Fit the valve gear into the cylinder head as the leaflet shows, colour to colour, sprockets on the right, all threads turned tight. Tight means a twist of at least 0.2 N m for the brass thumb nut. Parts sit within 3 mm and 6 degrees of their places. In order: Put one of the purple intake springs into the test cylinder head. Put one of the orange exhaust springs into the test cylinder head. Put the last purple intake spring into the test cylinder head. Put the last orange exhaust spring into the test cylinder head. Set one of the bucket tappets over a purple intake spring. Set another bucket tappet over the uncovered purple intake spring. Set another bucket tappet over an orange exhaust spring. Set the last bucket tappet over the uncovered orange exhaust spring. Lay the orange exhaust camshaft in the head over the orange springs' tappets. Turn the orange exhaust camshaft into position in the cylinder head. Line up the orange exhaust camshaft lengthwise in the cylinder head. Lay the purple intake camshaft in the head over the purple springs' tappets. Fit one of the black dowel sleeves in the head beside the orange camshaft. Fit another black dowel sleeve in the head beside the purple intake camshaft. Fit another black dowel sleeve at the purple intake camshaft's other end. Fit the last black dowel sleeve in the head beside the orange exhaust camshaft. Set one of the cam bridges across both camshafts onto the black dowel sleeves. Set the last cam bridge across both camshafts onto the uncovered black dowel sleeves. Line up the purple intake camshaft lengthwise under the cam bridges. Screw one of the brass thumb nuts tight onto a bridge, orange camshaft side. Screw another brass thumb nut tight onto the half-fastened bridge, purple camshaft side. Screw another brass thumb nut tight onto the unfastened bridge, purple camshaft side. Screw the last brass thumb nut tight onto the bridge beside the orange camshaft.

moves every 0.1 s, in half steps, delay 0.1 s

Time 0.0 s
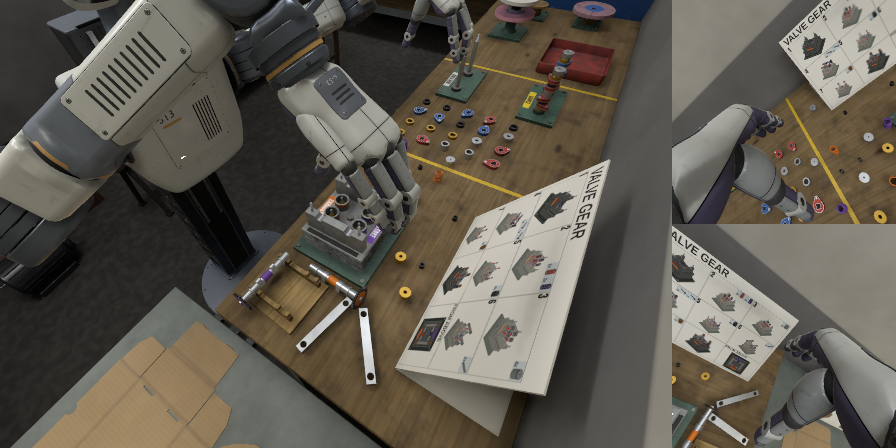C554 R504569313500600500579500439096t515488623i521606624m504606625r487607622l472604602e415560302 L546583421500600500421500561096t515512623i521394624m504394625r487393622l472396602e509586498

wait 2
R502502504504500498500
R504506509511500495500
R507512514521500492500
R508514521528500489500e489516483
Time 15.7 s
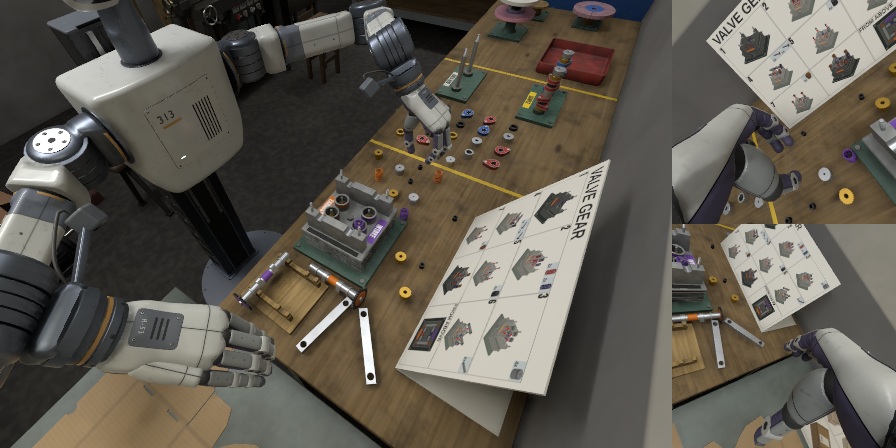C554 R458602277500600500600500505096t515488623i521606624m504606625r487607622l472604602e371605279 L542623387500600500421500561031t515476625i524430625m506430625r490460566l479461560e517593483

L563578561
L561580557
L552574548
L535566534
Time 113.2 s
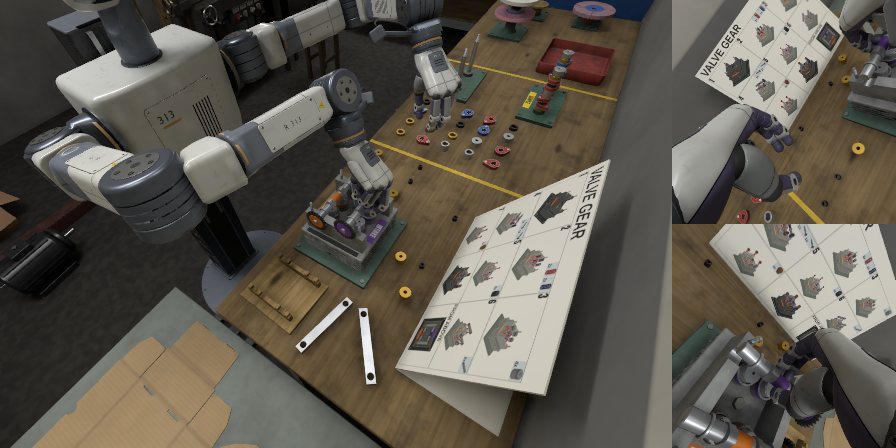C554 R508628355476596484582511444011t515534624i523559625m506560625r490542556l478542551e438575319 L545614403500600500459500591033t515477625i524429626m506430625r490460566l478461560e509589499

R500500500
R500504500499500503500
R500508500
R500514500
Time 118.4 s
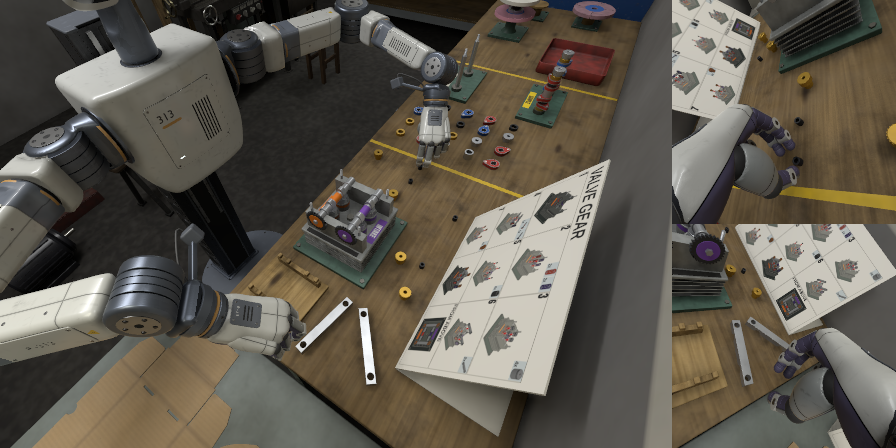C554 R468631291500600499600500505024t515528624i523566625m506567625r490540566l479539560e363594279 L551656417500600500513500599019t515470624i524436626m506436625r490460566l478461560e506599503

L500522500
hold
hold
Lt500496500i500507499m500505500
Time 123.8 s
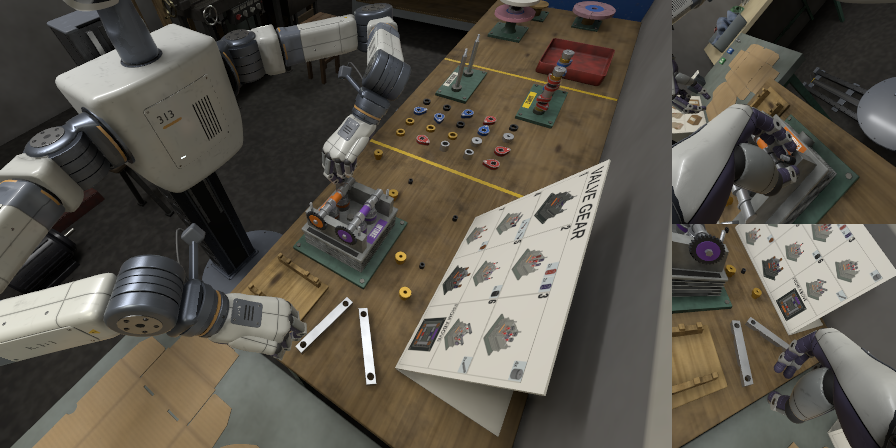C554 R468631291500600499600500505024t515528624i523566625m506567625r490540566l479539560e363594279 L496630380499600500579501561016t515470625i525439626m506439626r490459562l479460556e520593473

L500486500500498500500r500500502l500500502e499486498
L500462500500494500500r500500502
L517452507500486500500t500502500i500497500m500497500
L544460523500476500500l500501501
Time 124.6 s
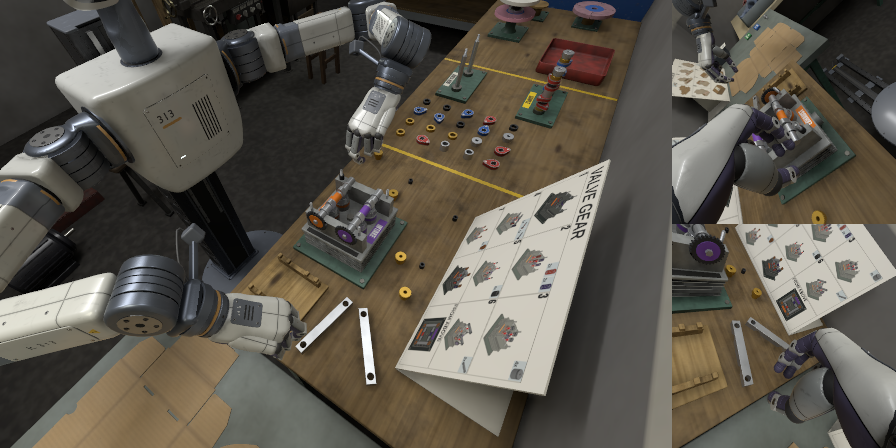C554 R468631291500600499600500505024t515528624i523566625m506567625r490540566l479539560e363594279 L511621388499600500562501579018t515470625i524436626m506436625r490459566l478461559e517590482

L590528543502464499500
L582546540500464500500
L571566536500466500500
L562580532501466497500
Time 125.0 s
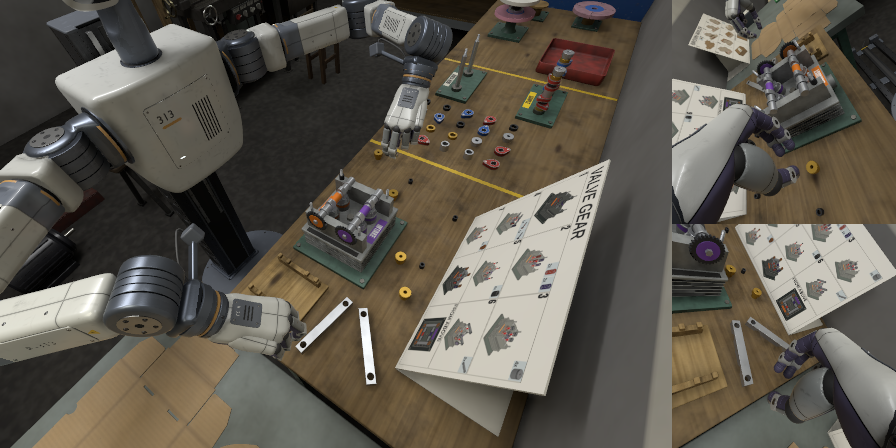C554 R468631291500600499600500505024t515528624i523566625m506567625r490540566l479539560e363594279 L529628397499600500540501592018t515470625i524436626m506436625r490459566l479461559e514592491

L553588527501466497500
L550588525499468498500
L541580520500474500500
L527566514500484500500
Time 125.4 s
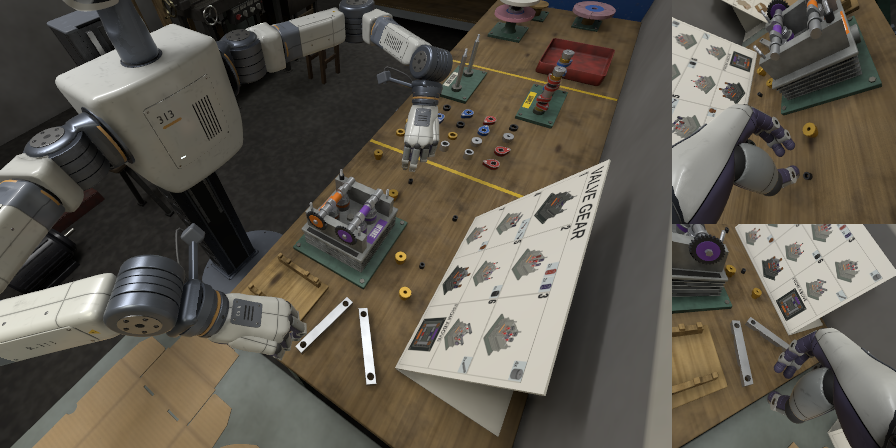C554 R468631291500600499600500505024t515528624i523566625m506567625r490540566l479539560e363594279 L539643402499600500521500598018t515470625i524436626m506436625r490459566l479461559e510597497

L512544505499492498500e499502503
hold
L500502500
hold
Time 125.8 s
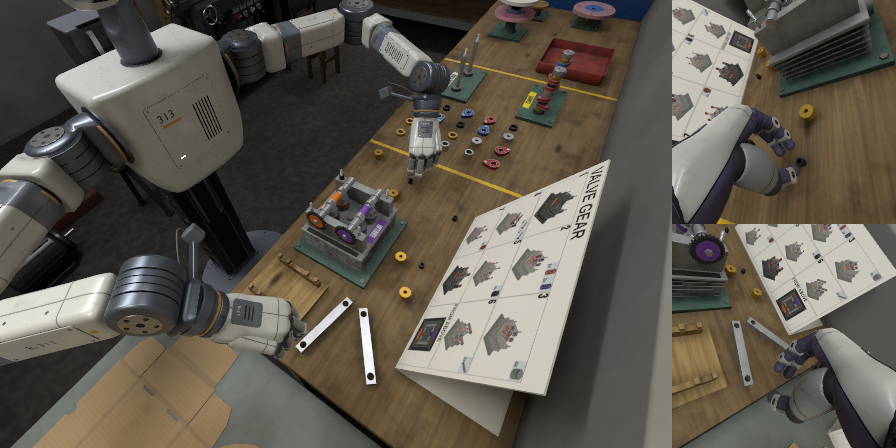C554 R468631291500600499600500505024t515528624i523566625m506567625r490540566l479539560e363594279 L543653404500600500513500599018t515470625i524436626m506436625r490459566l479461559e510598498

hold
L500518500
L498534501
L498542501
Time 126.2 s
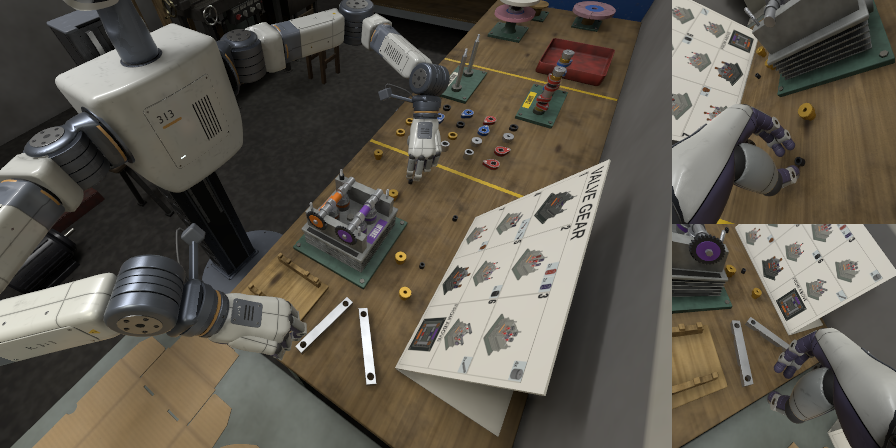C554 R468631291500600499600500505024t515528624i523566625m506567625r490540566l479539560e363594279 L543655404500600500513500599018t515470625i524436626m506436625r490459566l479461559e510599498

L498536501
L499522498
hold
L500500500
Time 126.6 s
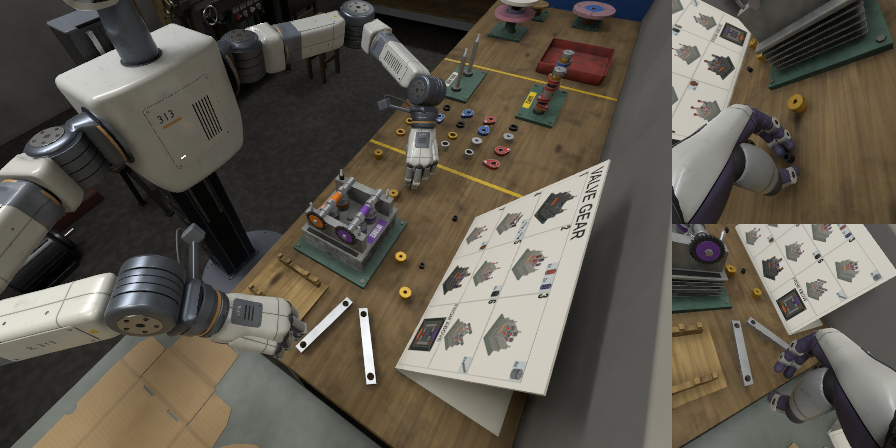C554 R468631291500600499600500505024t515528624i523566625m506567625r490540566l479539560e363594279 L542661404500600500513500599019t515470625i524436626m506436625r490459566l479461559e510600498

Lt500493500i500506500m500505500
hold
Lt500493500i500506500m500505500
Lt500493499i500506500m500505500
Lt500493499i500506500m500505500
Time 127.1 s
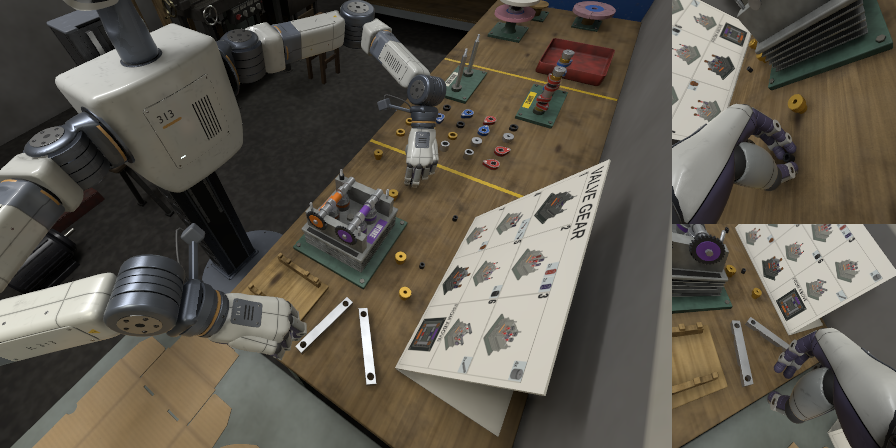C554 R468631291500600499600500505024t515528624i523566625m506567625r490540566l479539560e363594279 L542661404500600500513500599009t515465625i524441626m506441625r490459566l479461559e510600498

Lt500497499i500504499m500501499
Lt501494498i499503498m500502498r500500499l500500499
Lr500500497l500500498
L499496498i499501499l500500497
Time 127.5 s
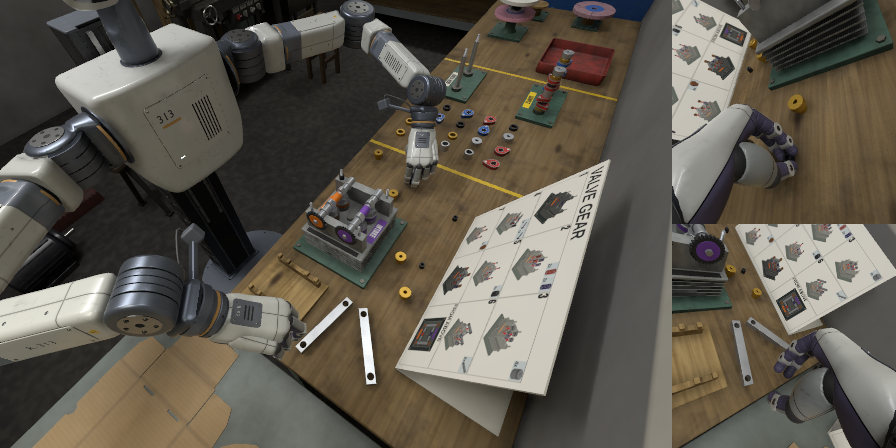C554 R468631291500600499600500505024t515528624i523566625m506567625r490540566l479539560e363594279 L542661404500600500513500599004t515463625i524445626m506443625r490459566l479461559e510600498

L496472493r500500497
L492442484
L485416474t500495498i499503499r499499498l500499498
L481400465
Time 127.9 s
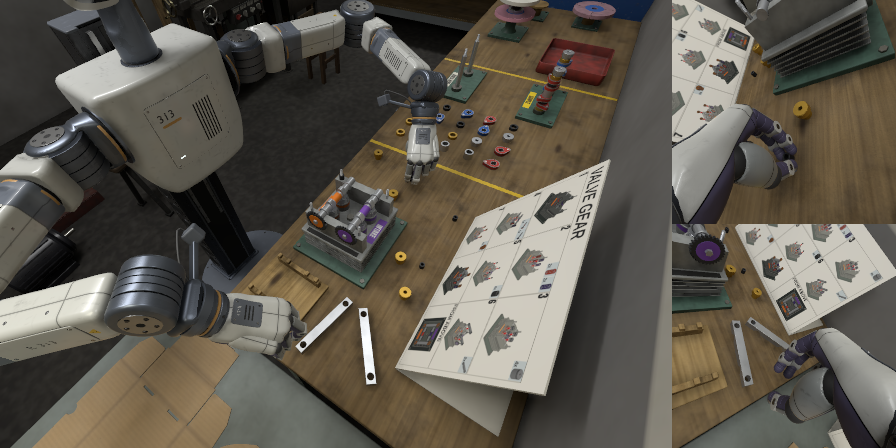C554 R468631291500600499600501505024t515528624i523566625m506567625r490540566l479539560e363594279 L542656402500600500513500599004t515462625i524444626m506442625r491459562l479461556e510599498

L479394461e513470476
L479394461e514466473
L477398458e516466468
L471408450
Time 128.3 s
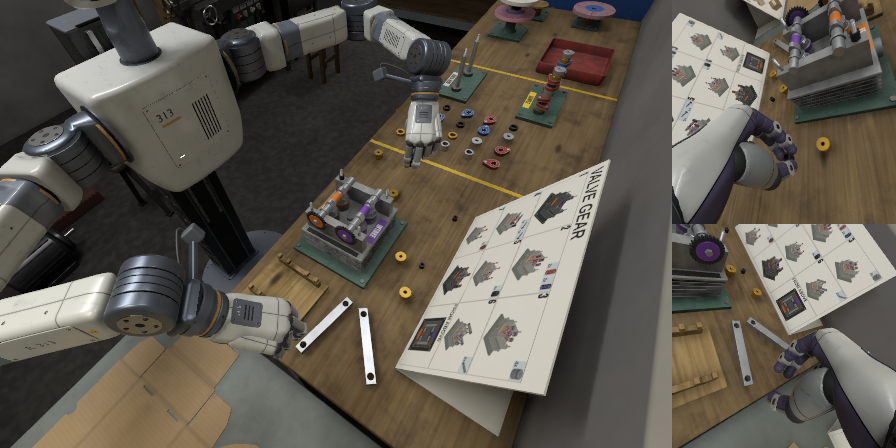C554 R468631291500600499600500505024t515528624i523566625m506567625r490540566l479539560e363593279 L538635395500600500513500599004t515462624i524444626m506442625r490459561l478460555e512594494

L461434430
L453466412
L447490401
L447500401e522482422
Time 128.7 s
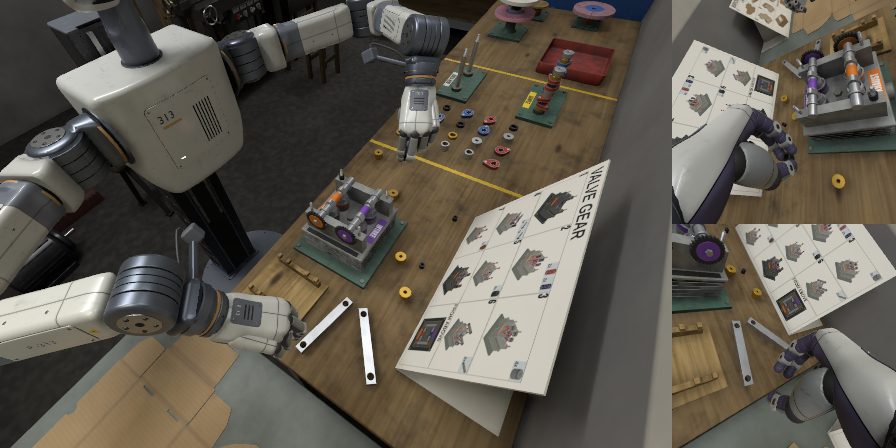C554 R468631291500600499600500505024t515528624i523566625m506567625r490540566l479539560e364594279 L530621382500600500513500599004t515462624i524444626m506442625r490459561l478460555e517588483

L457510421e515484439
L470514448
L483512475
hold
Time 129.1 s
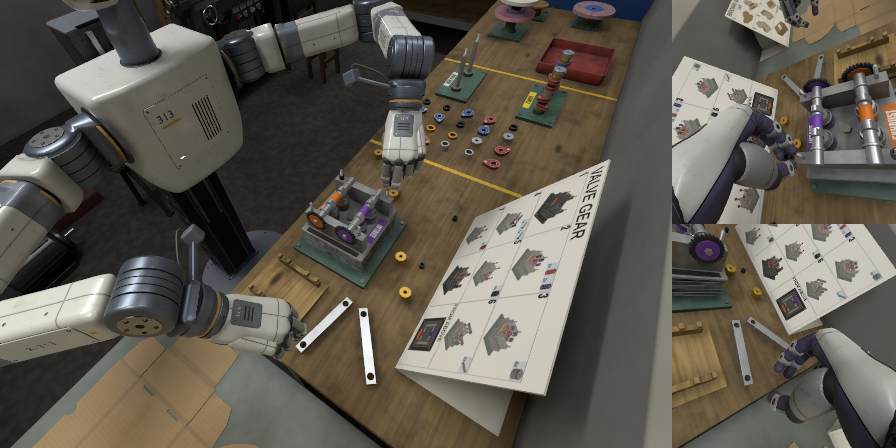C554 R468631291500600500600500505024t515528624i523566625m506567625r490540566l479539560e363594279 L521622365500600500513500599004t515462624i524444626m506442625r490459561l478460555e520586469

hold
hold
hold
L501502502
L501506502
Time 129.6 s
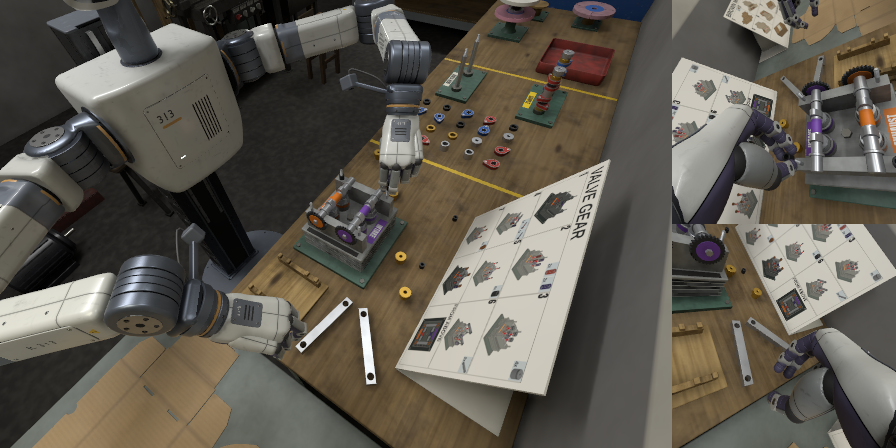C554 R468631291500600499600500505024t515528624i523566625m506567625r490540566l479539560e363594279 L520622364500600500513500599004t515462624i524444626m506442625r490459561l478460555e521586468

L501518502
L501528502t499496499
L500534500
L500530500
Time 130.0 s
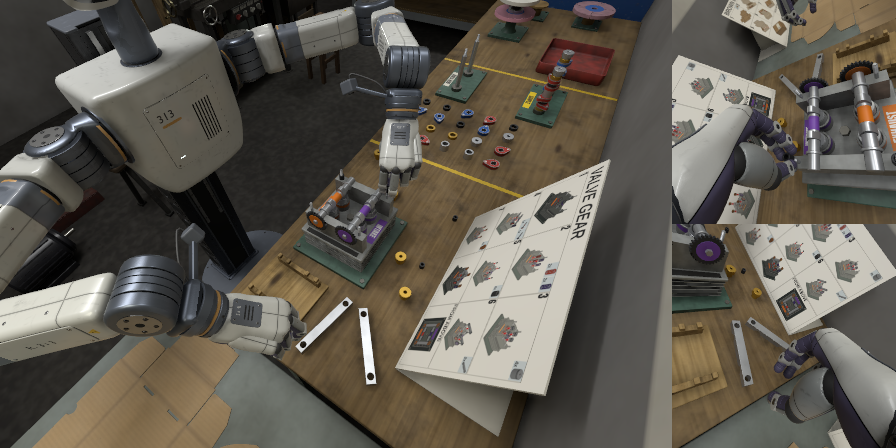C554 R468631291500600499600500505024t515528624i523566625m506567625r490540566l479539560e363594279 L520625364500600500513500599004t515462624i524444626m506442625r490459561l478460555e521587469

L500518500
hold
hold
hold
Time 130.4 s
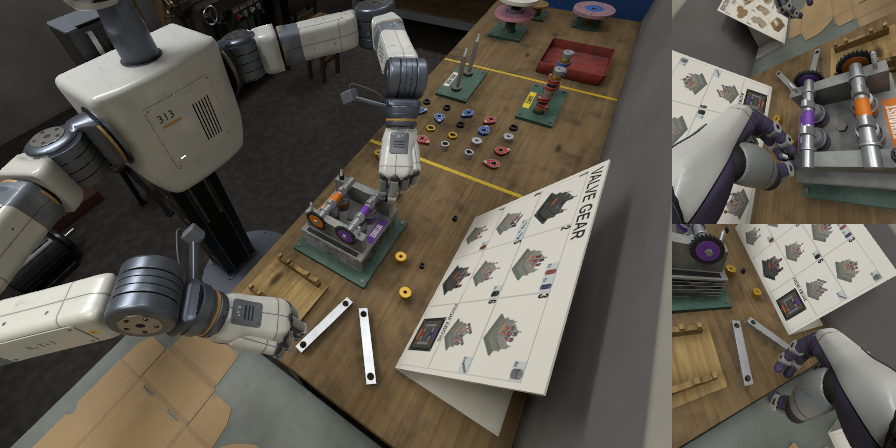C554 R468631291500600499600500505024t515528624i523566625m506567625r490540566l479539560e363594279 L520630364500600500513500599004t514462624i524444625m506442625r490459561l478460555e521589469

Lt500497500i500501500m500501500
Lt500499500i500500501m500501500
Lt500502500i500498500m500498500
Lt500504499i500496499m500496499
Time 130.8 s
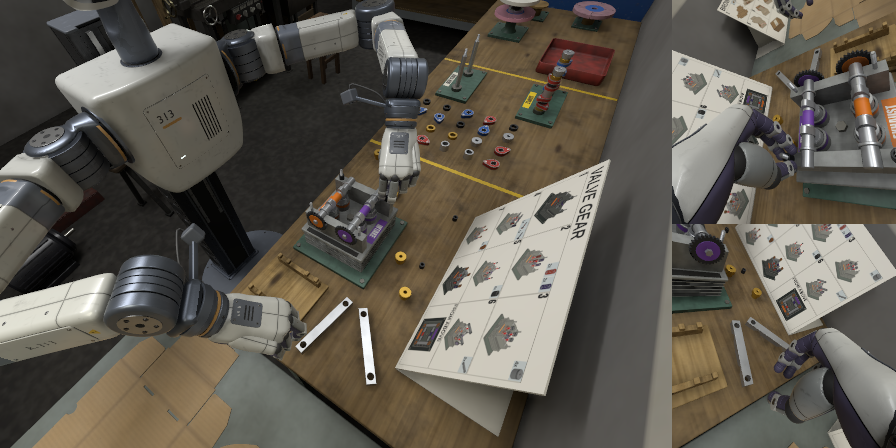C554 R468631291500600499600500505024t515528624i523566625m506567625r490540566l479539560e363594279 L520630364500600500513500599005t514463625i524443626m506442626r490459561l478460555e521589469

hold
Lm500498500
Lm500501500r500500502l500500502
Ll500501503
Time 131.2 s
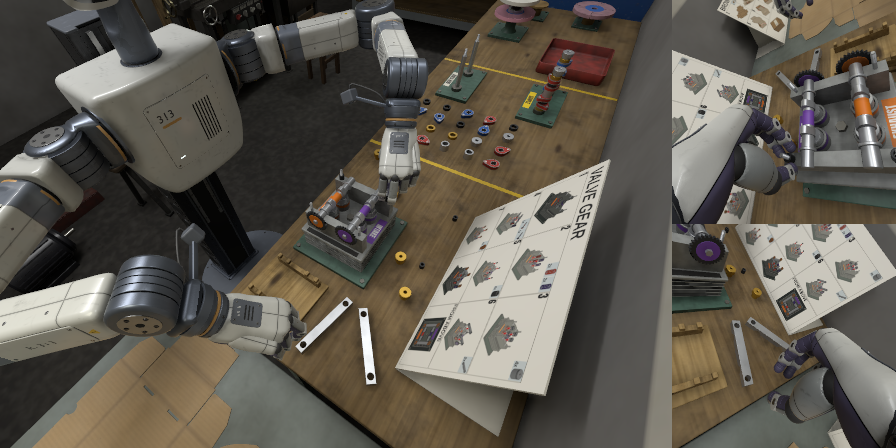C554 R468631291500600499600500505024t515528624i523566625m506567625r490540566l479539560e363594279 L520630364500600500513500599012t514467624i524440625m506439625r490459561l478460555e521589469

L500486500500498500500m500501500r500500502
L500460500500494500500r500500502l501501503
L523448502500488500500t501504500i500497500m500496500r500500502
L562460508500480500500
L594482514501476502500r500501501e497488504
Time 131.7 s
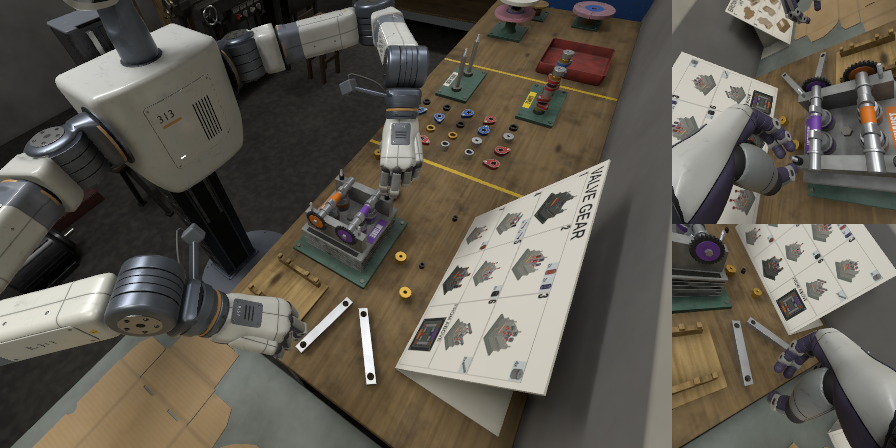C554 R468631291500600499600500505024t515528624i523566625m506567625r490540566l479539560e363594279 L522623364500600500509500600013t515467624i524439625m506439625r490459564l479461559e521587469

L611498517500474500500r500501501
L610516515500474500500
L600538514500472500500
L588562513500472500500
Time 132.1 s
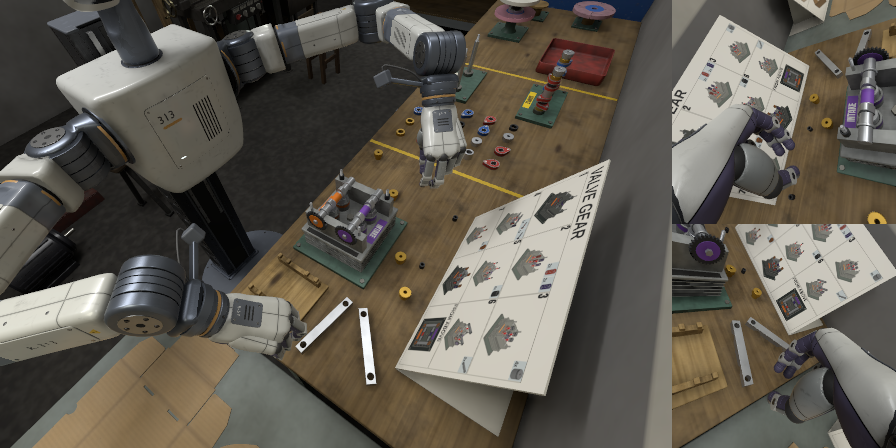C554 R468631291500600499600500505024t515528624i523566625m506567625r490540566l479539560e363594279 L542622367499600500491500600019t515470624i524437625m506436625r490460566l479461559e520586469

L576580510501472497500
L563594510501474497500
L554598507499476498500e505528491
L543588506500480500500
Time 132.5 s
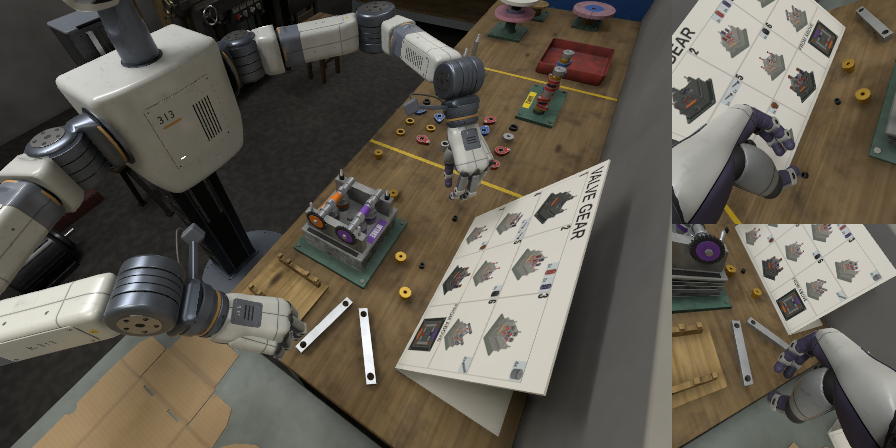C554 R468631291500600499600500505024t515528624i523566625m506567625r490540566l479539560e363594279 L559637370499600500472500596019t515470624i524436625m506436625r490460566l479461559e521592468

L529572504500486500500
L512552503
hold
L500504500499500498500
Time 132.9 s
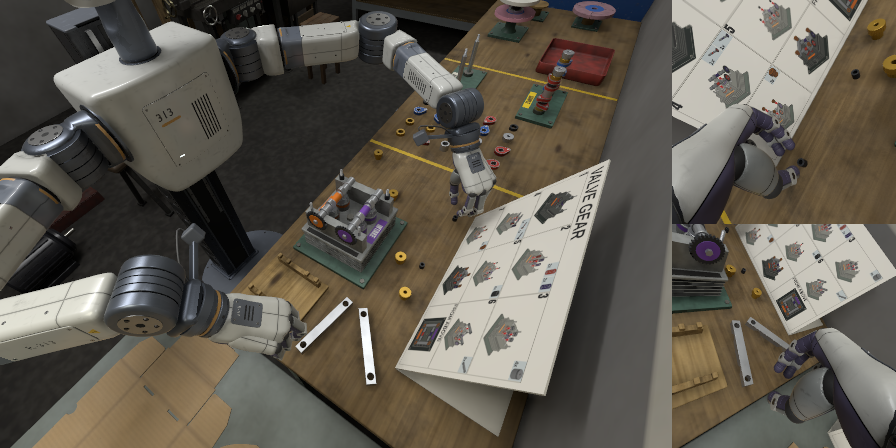C554 R468631291500600499600500505024t515528624i523566625m506567625r490540566l479539560e363593279 L565653371499600500462500592019t515470624i524436625m506436625r490460566l479461559e522597467

hold
hold
L499516498
L499534498
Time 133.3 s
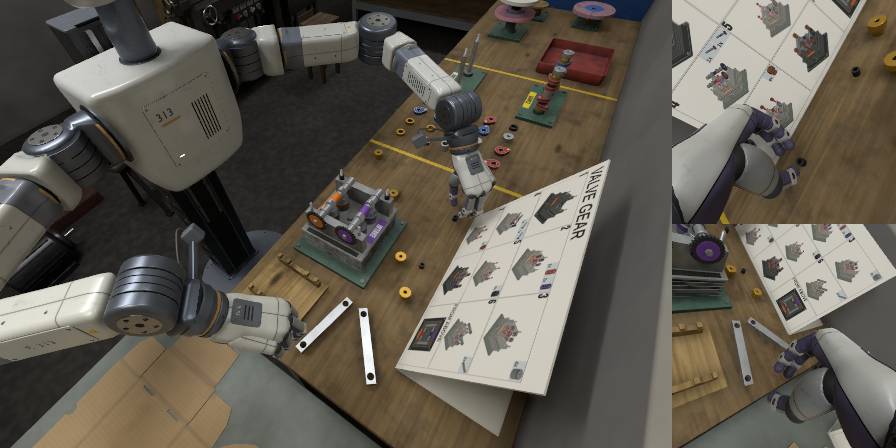C554 R468631291500600499600500505024t515528624i523566625m506567625r490540566l479539560e363593279 L565653371500600500462500592019t515470624i524436625m506436625r490460566l479461559e522597467

L497542499
L500534500
L500520500
hold
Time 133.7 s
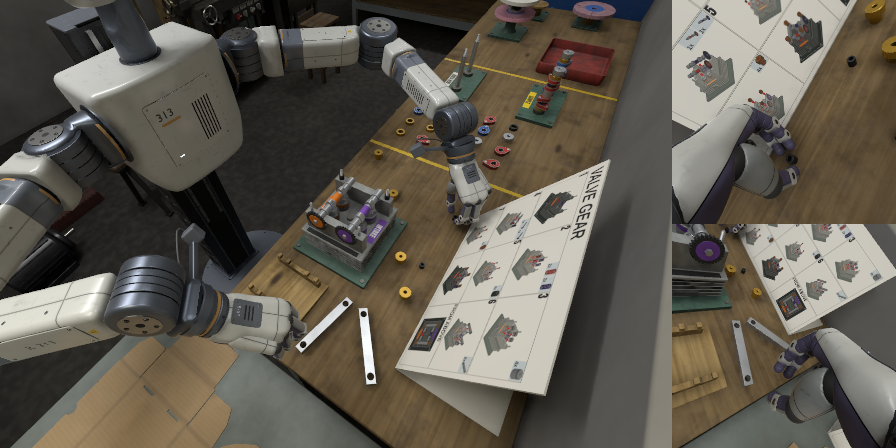C554 R468631291500600499600500505024t515528624i523566625m506567625r490540566l479539560e363593279 L565659370500600500462500592019t515470624i524436625m506436625r490460566l479461559e522600466

hold
Lt500496500i500504500m500504500
hold
Li500504500m500504500
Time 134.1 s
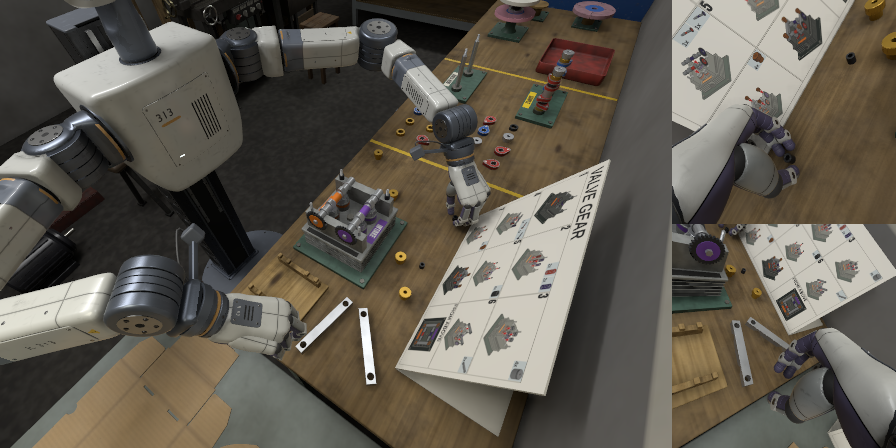C554 R468631291500600499600500505024t515528624i523566625m506567625r490540566l479539560e363593279 L565661370500600500462500592015t515469624i524438625m506438625r490460566l479461559e522601466

Lt500497500i500504500m500504500
Lt500497500i500504500m500504500
Li500504500m500504500
Lt500497500i500505500m500504500
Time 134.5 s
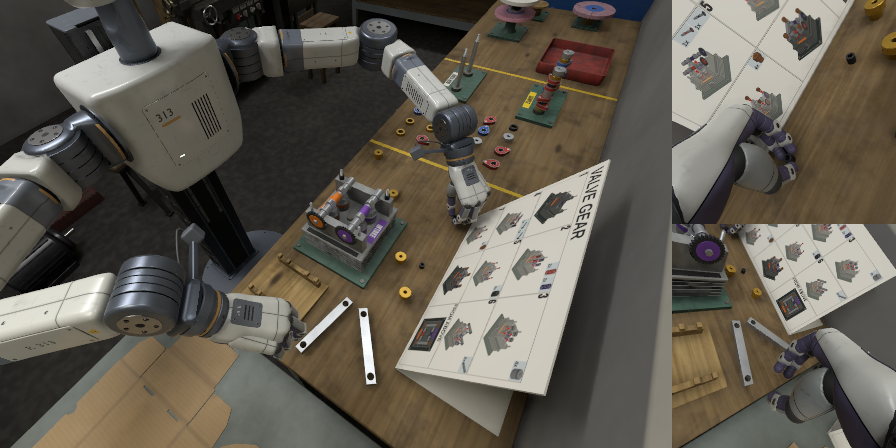C554 R468631291500600499600500505024t515528624i523566625m506567625r490540566l479539560e363593279 L565661370500600500462500592007t515465624i524443625m506443625r490460566l479461559e522601466

Lt500501500i500505500m500504500
Lt500499500i499501500m500500499
Lt500495499i499500499m500500499r500500498l500500498
L497498499r500500497
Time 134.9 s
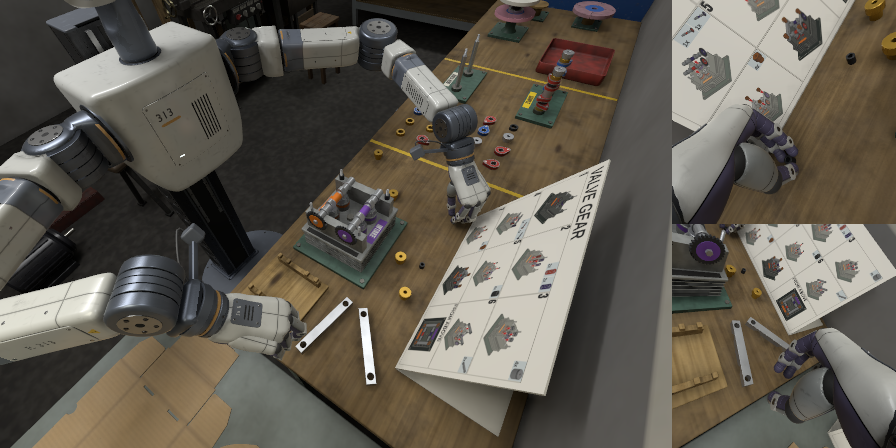C554 R468631291500600499600500505024t515528624i523566625m506567625r490540566l479539560e363593279 L565661370500600500462500592006t515466625i524446626m506445625r490460566l479461559e522601466

L491476495500496500500t500494499i500502499m500502500l500500497
L482450491500492500500t500496499i499503499r500499497
L468426484500488500500m500503499l501499498
L454414478500486500500e500452500
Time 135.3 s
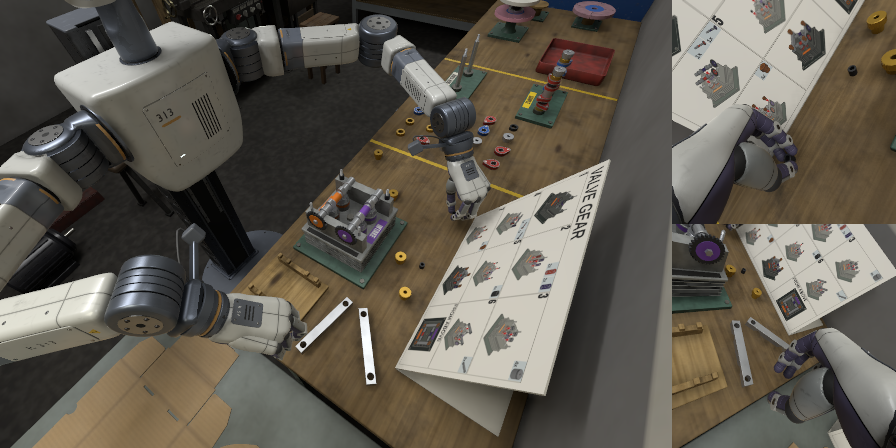C554 R468631291500600499600501505024t515528624i523566625m506567625r490540566l479539560e363593279 L562655369500600500458500591004t515464624i524445625m506444625r490459562l478461556e522599467

L449408474500482500500
L449408474500482500500
L447410473500482500500
L444412472501482502500
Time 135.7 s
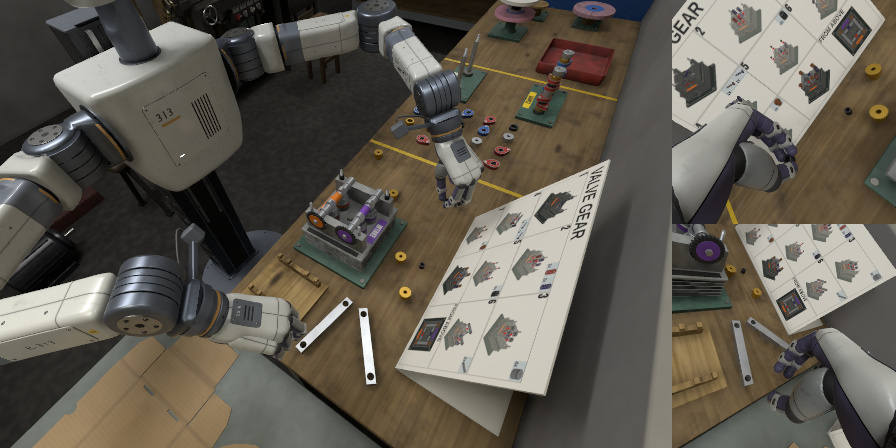C554 R468631291500600499600500505024t515528624i523566625m506567625r490540566l479539560e363593279 L552636364500600499448501585005t515464624i524445625m506444625r490459561l479460555e521589466

L432424466501480502500
L421440461502480499500e497454462
L412464456502480499500e496456451
L407482452500480500500
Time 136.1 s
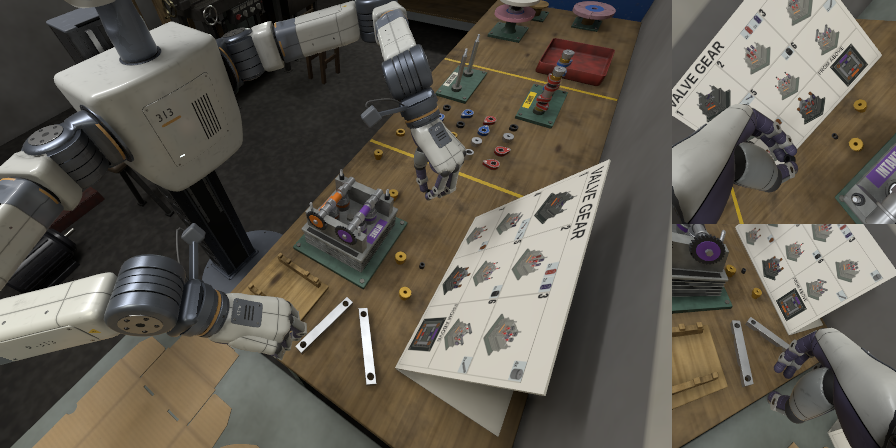C554 R468631291499600499600501505024t515528624i523566625m506567625r490540566l479539560e363593279 L538622357500600500436500577005t515464624i524445625m506444625r490459561l479460555e521581461

L405494451501482502500
L404498453501482502500
L403500452500482500500
L407502454500482500500e484476421
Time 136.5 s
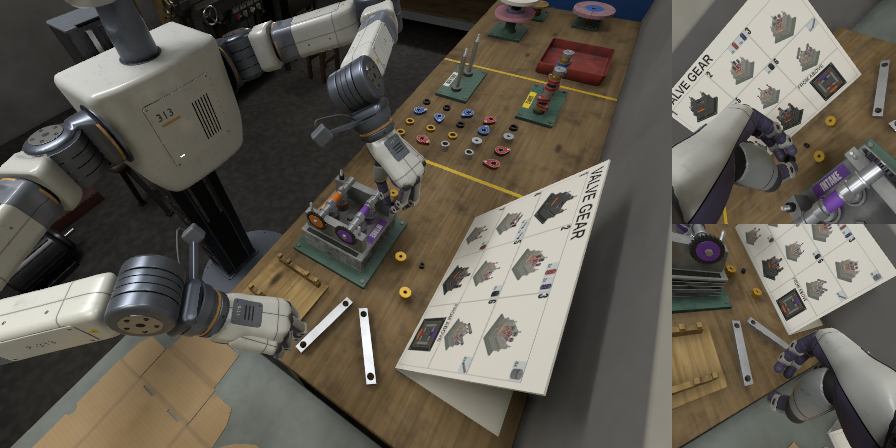C554 R468631291499600499600501505024t515528624i523566625m506567625r490540566l479539560e363593279 L520620348500600500428500569005t515464624i524445625m506444625r490459561l479460555e520575447

L424508463500486500500e484480435
L450514475500490500500
L476512487
hold
